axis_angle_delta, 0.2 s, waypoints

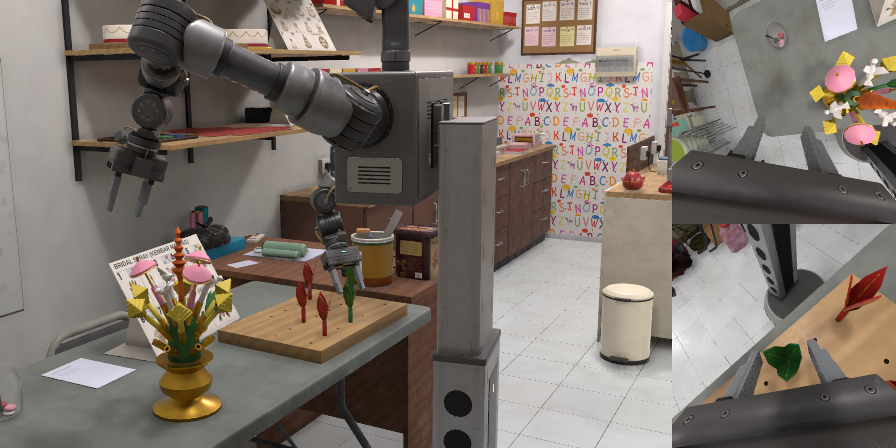R 307 -417 143, -44 39 -81, 67 74 0, 63. L 534 342 498, 29 17 -94, -57 -76 -31, 51. Base. Camera -434 1707 769, 34 -92 -19, -94 -34 -2

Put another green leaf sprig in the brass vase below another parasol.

right position: 0.0 0.0 -0.1; rotation: 0.12 -0.78 -0.62 0.6; gripper: 2.3
left position: 0.0 0.0 0.0; rotation: -0.08 -0.32 -0.94 0.3
base: 0.0 0.0 -0.1
